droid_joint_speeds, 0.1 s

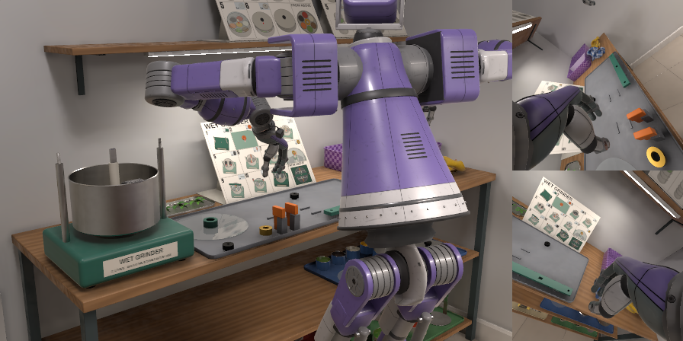R joints 98 106 -82 121 86 -50 9, 378 -423 292, 0 0 -100, 99 15 0, 16, tips 15 31 124, 23 62 126, 7 62 125, -10 40 66. L joints 104 57 -111 133 38 -46 33, 393 98 180, 20 12 -97, -51 86 0, 43, tips 15 -18 125, 23 -76 125, 6 -76 126, -10 -40 66. Torso joints 481. Base. Camera -1098 742 610, 90 -36 -26, -37 -93 0

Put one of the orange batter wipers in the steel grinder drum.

[0.02, 0.02, 0.03, 0.01, 0.02, -0.02, -0.01, 0.83, 0.000, 0.000, 0.000, 0.000, 0.000, 0.000, 0.000, 0.000, 0.000, 0.000, 0.000, 0.000, -0.09, -0.40, -0.30, -0.02, -0.44, 0.11, 0.01, 0.55, 0.000, 0.000, 0.000, 0.000, 0.000, 0.000, 0.000, 0.000, 0.000, 0.000, 0.000, 0.000, -0.009, 0.000, 0.000, 0.00]
